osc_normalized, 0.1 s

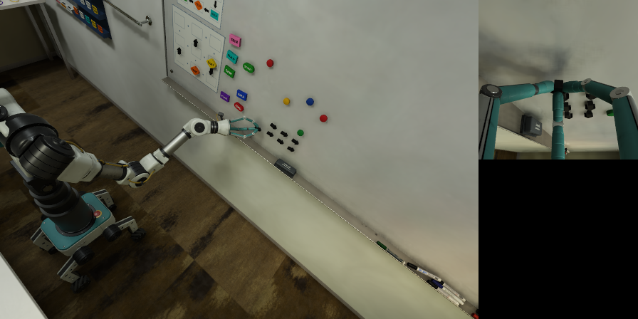R 818 -492 974, 79 -61 -9, -31 -52 80, 8, tips 0 -12 199, 9 7 199, -7 3 198. Base. Camera 22 -830 1819, 55 26 -79, 63 -76 19

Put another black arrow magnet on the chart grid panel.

[0.000, 0.000, 0.000, 0.000, 0.000, 0.000, 1.00, 0.000, 0.000, 0.000, 0.008, -0.004, 0.000, 0.000, 0.000, 0.000, 0.000, 0.000, 0.000]
